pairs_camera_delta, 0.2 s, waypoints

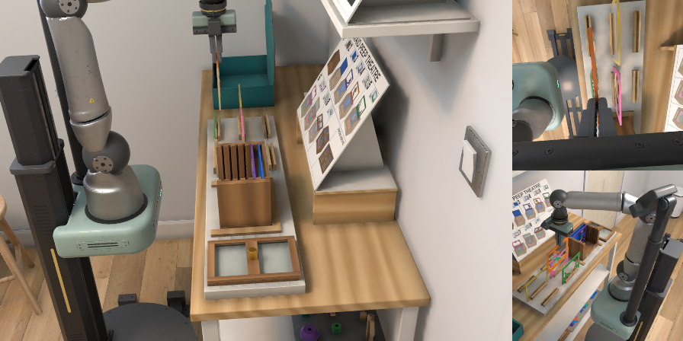R -104 -299 1548, 3 84 54, 100 -6 4, 3. Camera 871, -3 -85 -53

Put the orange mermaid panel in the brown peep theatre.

position x=+36 y=+82 z=-123 rotation rx=-0.5 ry=+0.5 rz=+0.2 grip=-3
